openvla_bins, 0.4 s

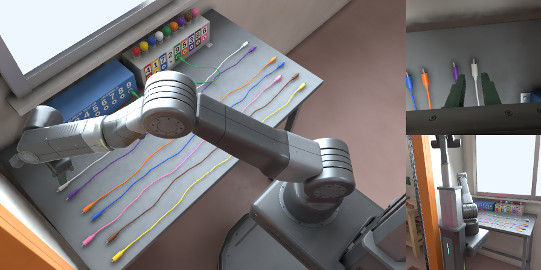R -407 119 1091, -12 64 76, -71 -59 38, 25. Base. Camera 1847, 0 -54 -84

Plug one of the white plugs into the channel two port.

125 145 154 128 126 125 57 128 128 128
